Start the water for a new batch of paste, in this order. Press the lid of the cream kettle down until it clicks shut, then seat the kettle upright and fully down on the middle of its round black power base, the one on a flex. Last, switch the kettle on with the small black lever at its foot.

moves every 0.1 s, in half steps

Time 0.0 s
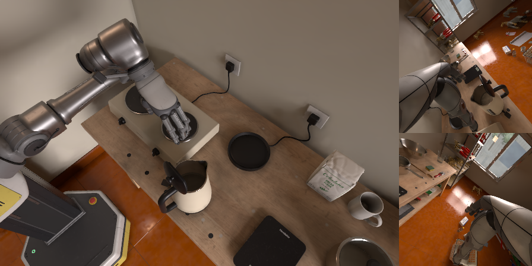C559 R443643206500600500572500431104t509490633i525612635m507613635r489613631e345609190 L473642341500600500427500569104t509510633i525388635m506387635r489387631e431656413

R497498500 L497498500
R497496500 L497496500
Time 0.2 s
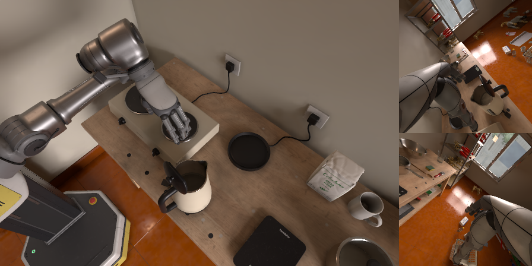C559 R443643206500600500572500431104t509490633i525612635m507613635r489613631e345609190 L473642341500600500427500569104t509510633i525388635m506387635r489387631e431656413

R496488499e503494503 L496488499e500490500
R496480499e504484501 L494478501e500480500
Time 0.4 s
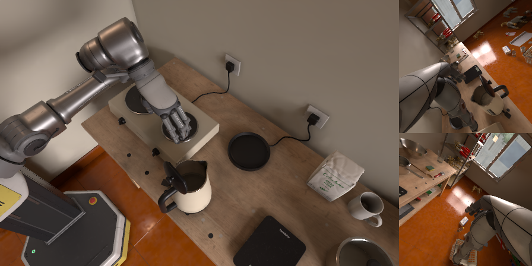C559 R443642206500600500572500431104t509490633i525612635m507613635r489613631e345609190 L473641341500600500427500569104t509510633i525388635m506387635r489387631e431655413

R494470501e504474501 L494470501e500472500
R496464502e504466501 L496462499e500464500
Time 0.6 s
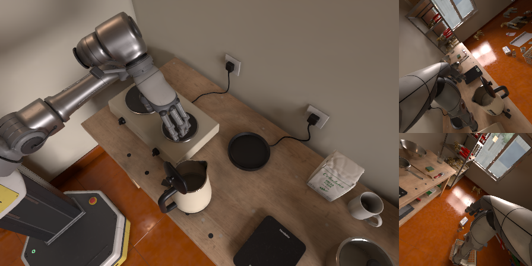C559 R443639206500600500572500431104t509490633i525612635m507613635r489613631e345606190 L473638341500600500427500569104t509510633i525388635m506387635r489387631e431652413

R497454500e505458504 L497454500e500456500
R497448500e505454504 L497448500e501450498
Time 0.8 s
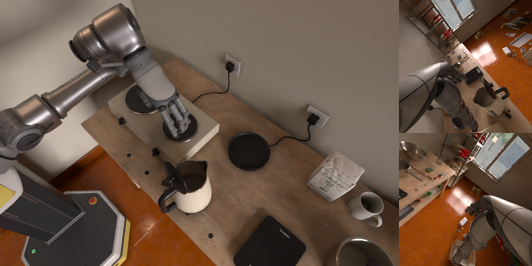C559 R443634206500600500572500431104t509490633i525612635m507613635r489613631e345601190 L473633341500600500427500569104t509510633i525388635m506387635r489387631e431648413

R496442499e503452505 L497442500e501444498
R496446499e505454504 L496446499e501448498
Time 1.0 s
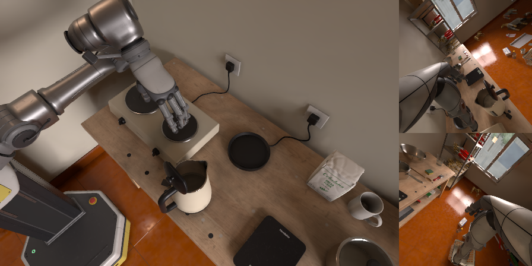C559 R443629206500600500572500431104t509490633i525612635m507613635r489613631e345596190 L473628341500600500427500569104t509510633i525388635m506387635r489387631e431642413

R496450499e505456504 L494450501e500452500
R497454500e505460504 L497454500e500456500
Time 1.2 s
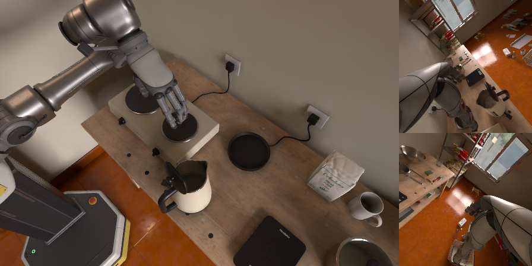C559 R443623206500600500572500431104t509490633i525612635m507613635r489613631e345591190 L473622341500600500427500569104t509510633i525388635m506387635r489387631e431637413

R497458500e506462502 L497456500e500458500
R494458501e504460501 L497456500e500456500
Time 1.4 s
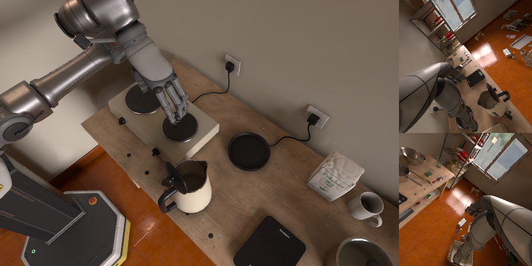C559 R443619206500600500572500431104t509490633i525612635m507613635r489613631e345587191 L473617341500600500427500569104t509510633i525388635m506387635r489387631e431632413

R494454501e503458503 L496454499e500454500
R496454499e505460504 L496454499e500456500
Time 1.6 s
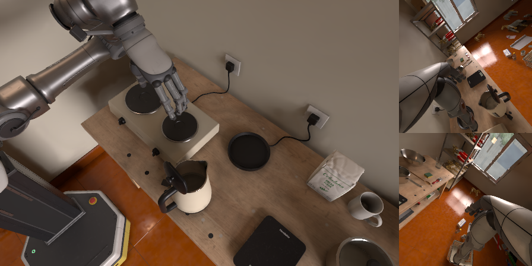C559 R443614206500600500572500431104t509490633i525612635m507613635r489613631e345582190 L473613341500600500427500569104t509510633i525388635m506387635r489387631e431628413

R496458499e506462502 L494456501e500460500
R497458500e506460502 L496456502e500458500
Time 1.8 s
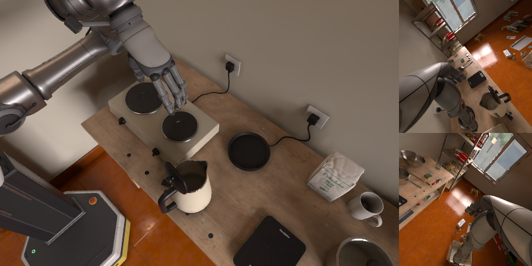C559 R443609206500600500572500431104t509490633i525612635m507613635r489613631e345578190 L473608341500600500427500569104t509510633i525388635m506387635r489387631e431623413

R497454500e505458504 L497454500e500454500
R496454502e505460504 L496454499e500454500
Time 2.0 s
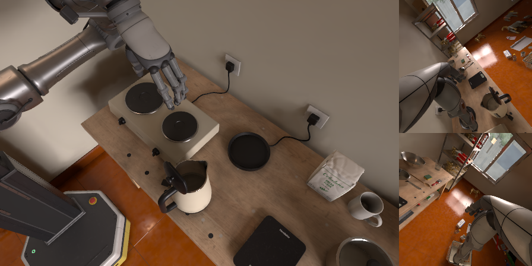C559 R443606206500600500572500431104t509490633i525612635m507613635r489613631e345573191 L473605341500600500427500569104t509510633i525388635m506387635r489387631e431619413

R494458501e504462501 L496458499e500458500
R496458499e504460501 L496456499e500458500
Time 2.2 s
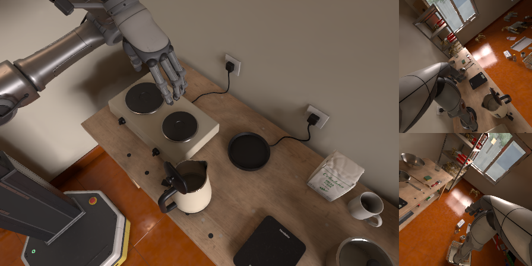C559 R443600206500600500572500431104t509490633i525612635m507613635r489613631e345569191 L473599341500600500427500569104t509510633i525388635m506387635r489387631e431614413

R496456499e504458501 L496454499e500456500
R496452499e505456504 L494452501e500454500
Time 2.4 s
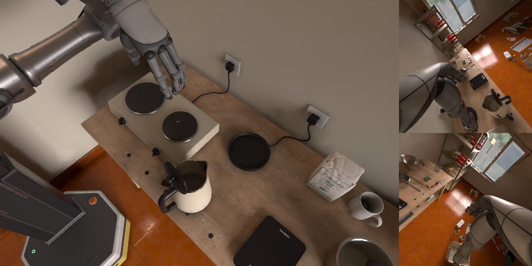C559 R443596206500600500572500431104t509490633i525612635m507613635r489613631e345564190 L473595341500600500427500569104t509510633i525388635m506387635r489387631e431610413

R494452501e505458504 L496454502e500456500
R494456501e506462502 L496458502e500458500
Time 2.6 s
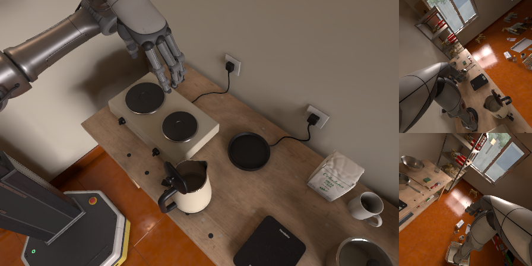C559 R443591206500600500572500431104t509490633i525612635m507613635r489613631e345559190 L473590341500600500427500569104t509510633i525388635m506387635r489387631e431605413

R496456502e506460502 L496454499e500456500
R497454500e506458502 L496452499e500452500
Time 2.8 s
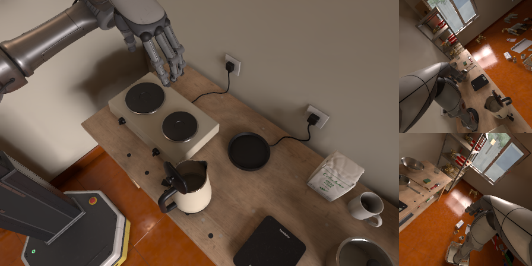C559 R443586206500600500572500431104t509490633i525612635m507613635r489613631e345555190 L473585341500600500427500569104t509510633i525388635m506387635r489387631e431601413

R496452499e505456504 L496450499e500452500
R496454499e505458504 L496454499e500456500
